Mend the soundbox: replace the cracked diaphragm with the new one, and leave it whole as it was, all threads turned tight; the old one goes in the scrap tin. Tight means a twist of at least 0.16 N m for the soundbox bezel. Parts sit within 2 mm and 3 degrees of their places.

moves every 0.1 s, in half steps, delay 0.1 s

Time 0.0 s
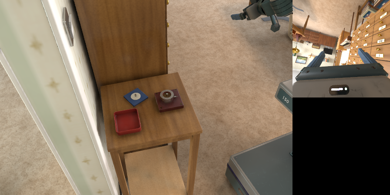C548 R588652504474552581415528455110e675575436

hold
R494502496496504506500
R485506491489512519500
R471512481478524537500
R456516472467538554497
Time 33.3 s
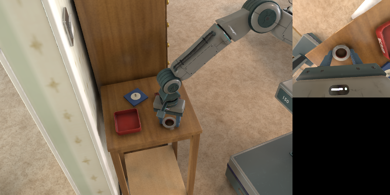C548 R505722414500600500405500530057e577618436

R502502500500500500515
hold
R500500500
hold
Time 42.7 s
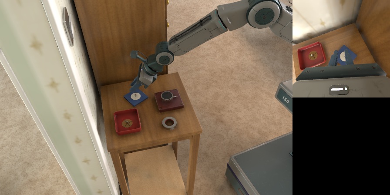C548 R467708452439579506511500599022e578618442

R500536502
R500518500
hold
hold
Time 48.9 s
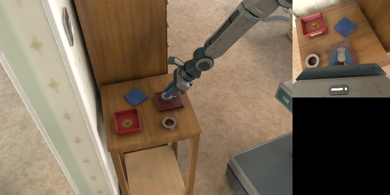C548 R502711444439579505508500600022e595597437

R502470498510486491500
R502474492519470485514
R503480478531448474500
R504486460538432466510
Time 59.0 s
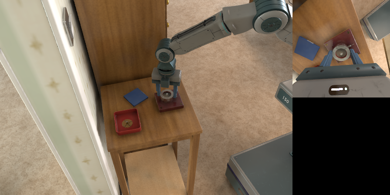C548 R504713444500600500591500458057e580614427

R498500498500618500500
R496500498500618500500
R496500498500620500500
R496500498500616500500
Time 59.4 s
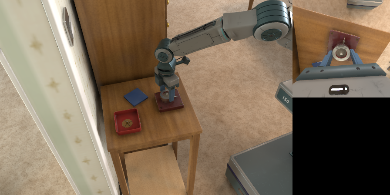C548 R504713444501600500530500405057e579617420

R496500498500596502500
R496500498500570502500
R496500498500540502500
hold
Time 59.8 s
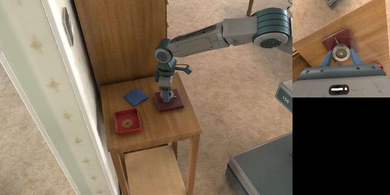C548 R504713444501600500479500402057e579619416

hold
hold
R500500500500500500500
hold
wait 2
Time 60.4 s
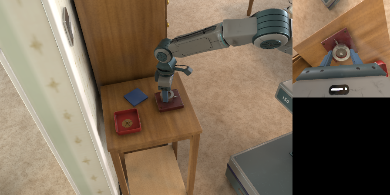C548 R504713444501600500477500403057e579619415

R498500498500474502511
R496500498500448502500
R498500500500418500500
R498500502500396500500
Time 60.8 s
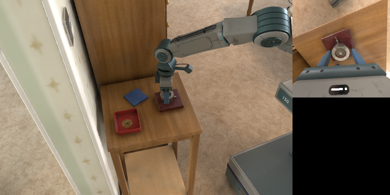C548 R504713444500600500508500400068e579617418

R500500500500384500500
R500498500500380500500
R500500500500380500500
R500500502500380498500
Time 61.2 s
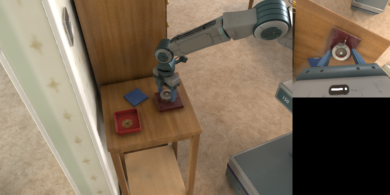C548 R503713444500600500578500438068e580615424

R502500500500382498500
R500498500500382500500
R500500500500382500500
R500500500500380500500
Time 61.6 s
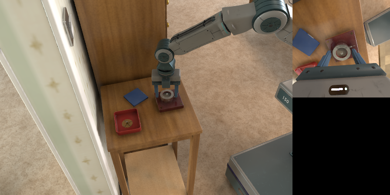C548 R504713444500600500599500515068e580613431

R500500500500380500500
R500500500500382500500
R500500500500382498500
R500500500500382498500
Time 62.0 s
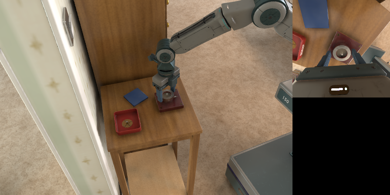C548 R503713444500600500556500583068e581613437

R500500500500380498500
R502500500500380500500
R500500500500380500500
R500500500500382500500e504506542
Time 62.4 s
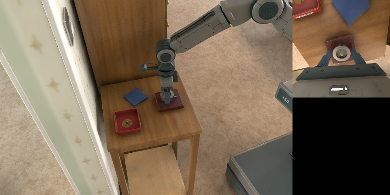C548 R504713444500600500477500597068e582613444

R500500500500382498500
R500500500500382498500
R500500500500380500500
R500500500498380500500
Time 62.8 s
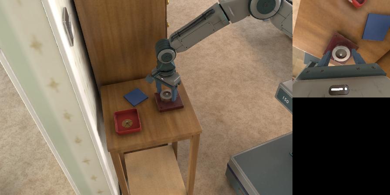C548 R503713444500600500413500549068e582615451

R500500502498382500500
R500500500500382500500
R500500498500380500500
R500498498500380500500
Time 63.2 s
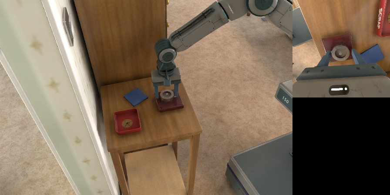C548 R503713444500600500405500470068e582617458

R500500502500382500500
R502500502500382500500
R502500500500380500500
R500500500500384500500
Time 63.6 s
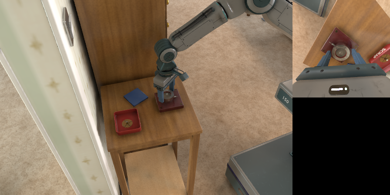C548 R504713444500600500458500409068e583620464

R500502500500404500500e499520528
R500500498500430500500
R500500500500460500500
hold
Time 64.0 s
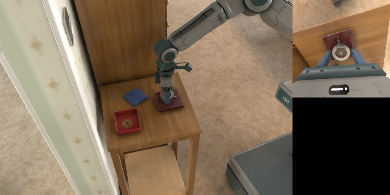C548 R504713444500600500509500400068e583623468

hold
hold
R500500500500524500478
R500500500500550500500
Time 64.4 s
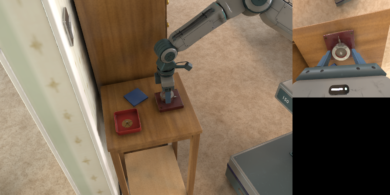C548 R503713444500600500505500400057e583623468

R500500498500582500500
R500500498500604500500
R500500498500616500500
R500500498500620500500
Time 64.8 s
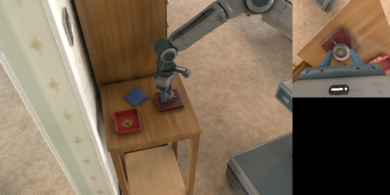C548 R504713445500600500443500418057e583620463

R500500496500620500500
R500500496500620500500
R498500496500618502500e499486474
R498500496500618502500
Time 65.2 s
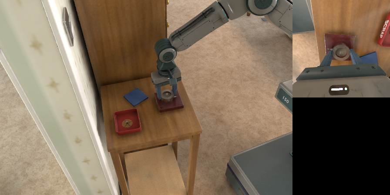C548 R504713445500600500401500486057e582617457

R498500496500620502500
R496500496500620502500
R496500496500620502500
R496500496500618502500
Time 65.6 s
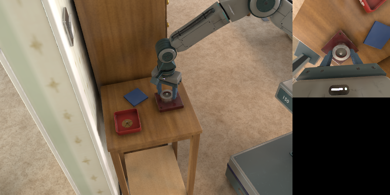C548 R504713445501600500423501564057e582615450

R496500496500618502500
R494500496502620502500
R494500496502620502500
R494500496502620502500
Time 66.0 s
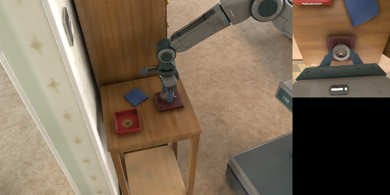C548 R504713444501600499495501600057e581613443

R494498498502618502500
R494498498502618502500
R494498498502618502500
R494498500502620502500
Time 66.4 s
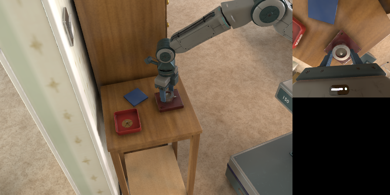C548 R504713444501600499569500572057e581613436

R494498500504620502500e496504468
R496498500502620500500
R496498500502620500500
R496498500502620500500
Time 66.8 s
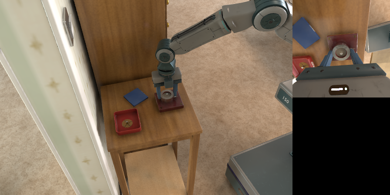C548 R504713444500600499600500497057e580614430

R496498500502618500500
R498498500500618500500
R498498500500620500500
R498498500500620500500
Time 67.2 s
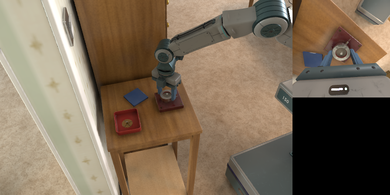C548 R504714444500600500566500425057e580615423

R500498500500618500500
R500498500500614500500
R500498498500596500500
R500498498500572500500
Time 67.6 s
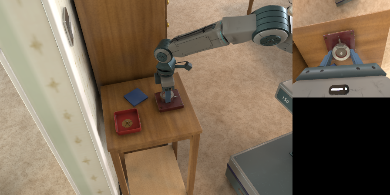C548 R504714444500600500495500400057e579618417

R500498498500540500500
hold
hold
hold
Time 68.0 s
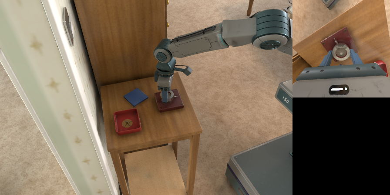C548 R504714444500600500477500403057e578619415

R500498498500476500511
R500498498500450500500
R500500500500418500500
R500500502500396500500
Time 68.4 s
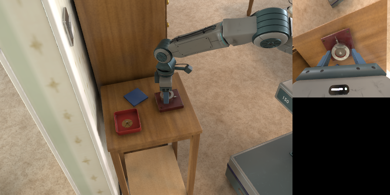C548 R503713444500600500508500400068e579618417

R500500502500382500500
R502500500500380500500
R502500500500380500500
R500500500500382500500
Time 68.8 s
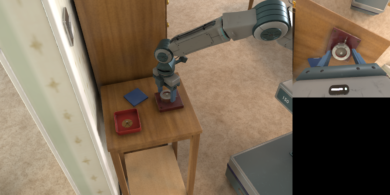C548 R504713444500600500578500438068e580615424

R500500500500382500500
R500500500500382500500
R500500500500380500500
R500500500500380498500
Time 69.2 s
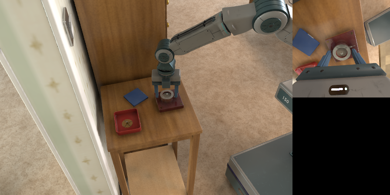C548 R503713444500600500599500515068e580614430

R500500500500380498500
R500500500500382500500e504496542
R500500502500382500500
R500498502500382500500
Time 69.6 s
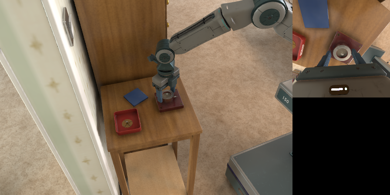C548 R503713444500600500556500583068e581613438

R500500500500380498500
R500500500500380500500
R502500500500382500500
R502500500500382500500
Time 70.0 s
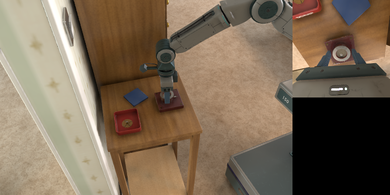C548 R503713444500600500477500597068e582613445

R502500498500380498500
R500500500500380498500
R498500500500382500500
R500500500500382500500
